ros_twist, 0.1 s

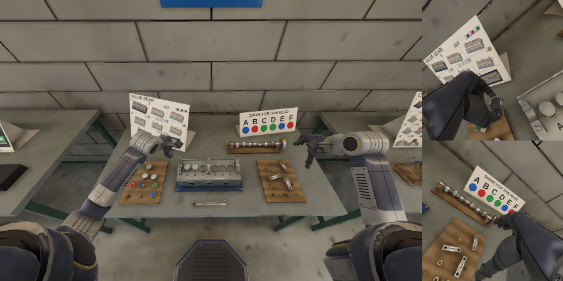R 467 -390 247, 0 0 -100, 100 0 0, 96, tips 15 -12 123, 21 106 124, 4 106 125, -13 107 122, -28 104 102. L 523 204 180, 0 0 -100, -100 -2 0, 14, tips 16 -26 124, 15 -65 125, 7 -44 63, -10 -41 57, -22 -41 51. Base. Head 0 49. Camera 111 -1 743, 66 0 -75, 0 -100 0

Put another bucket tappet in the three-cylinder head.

right_twist: {linear: {x: 0.000, y: 0.000, z: 0.000}, angular: {x: 0.00, y: 0.00, z: 0.00}}
right_gripper: {position: 0.096}
right_thumb: {thumb_x: 0.000, thumb_y: 0.000, thumb_z: 0.000}
right_index: {index_x: 0.000, index_y: 0.000, index_z: 0.000}
right_middle: {middle_x: 0.000, middle_y: 0.000, middle_z: 0.000}
right_ring: {ring_x: 0.000, ring_y: 0.000, ring_z: 0.000}
right_little: {little_x: 0.000, little_y: 0.000, little_z: 0.000}
left_twist: {linear: {x: -0.024, y: -0.106, z: 0.087}, angular: {x: 0.00, y: 0.00, z: 0.00}}
left_gripper: {position: 0.000}
left_thumb: {thumb_x: 0.000, thumb_y: 0.000, thumb_z: 0.000}
left_index: {index_x: 0.000, index_y: 0.000, index_z: 0.000}
left_middle: {middle_x: 0.000, middle_y: 0.000, middle_z: 0.000}
left_ring: {ring_x: 0.000, ring_y: 0.000, ring_z: 0.000}
left_little: {little_x: 0.000, little_y: 0.000, little_z: 0.000}
cmd_vel: {linear: {x: 0.000, y: 0.000}, angular: {z: 0.00}}
head: {pan: 0.00, tilt: 0.00}
